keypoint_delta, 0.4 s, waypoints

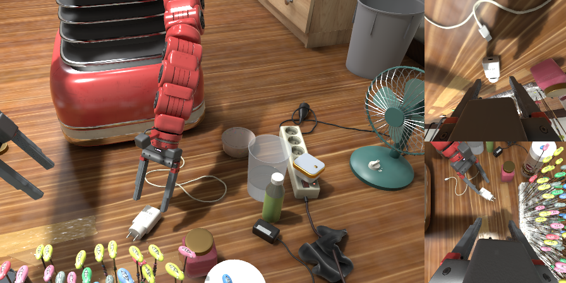R -311 467 443, 43 90 5, 7 2 -100, 62. L -142 638 531, -25 85 -47, 89 1 -46, 65. Camera 713, 0 65 76, 100 0 0

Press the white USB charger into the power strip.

R500500500 L489513497500496494499498492
